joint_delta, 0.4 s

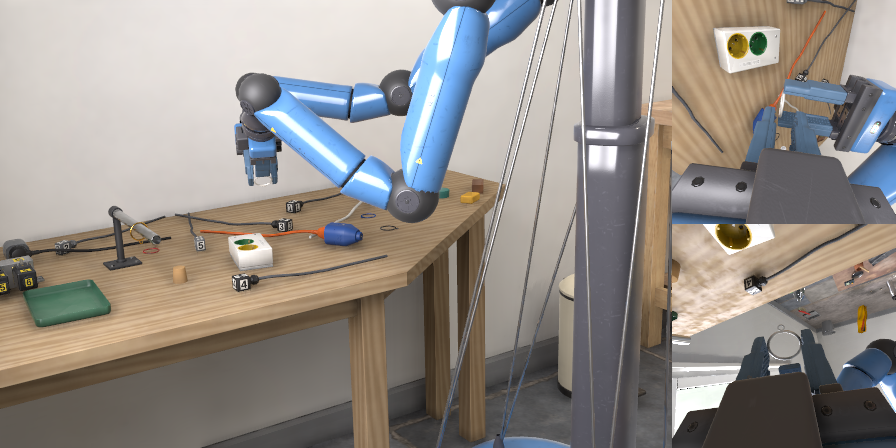R joints -23 47 53 46 -107 88, 544 152 192, -43 56 -71, -80 -60 0, 37. L joints 16 9 122 44 -106 43, 519 188 225, 42 -57 -71, 42 -57 71, 20. Torso joints 670. Base. Camera -458 1621 573, 48 -84 -27, -87 -48 -5

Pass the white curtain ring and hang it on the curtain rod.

R500501498500501499496 L475489473481541488500 B500500500
